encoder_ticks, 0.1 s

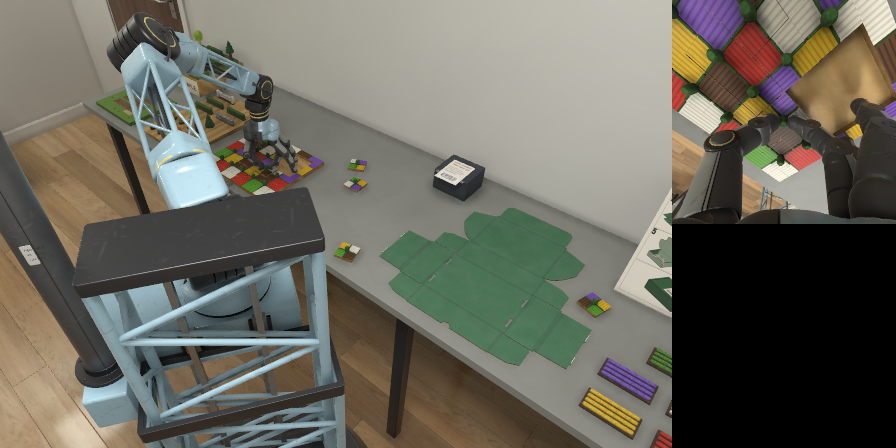R joints -15 67 -43 82 53 53 57, 820 -149 43, -1 0 -100, -20 -98 0, 9, tips 0 -18 176, 30 95 176, 0 14 178, -30 95 176. Torso joints 578. Base. Camera -589 -61 999, 73 -17 -66, -24 -97 -2
1880,2816,1554,2979,2651,2651,2702,9,0,-18,176,30,95,176,0,14,178,-30,95,176,578,0,0,2048

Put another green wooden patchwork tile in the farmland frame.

1879,2817,1556,2983,2653,2645,2700,0,0,-11,173,30,95,175,0,4,174,-30,95,176,578,0,0,2048
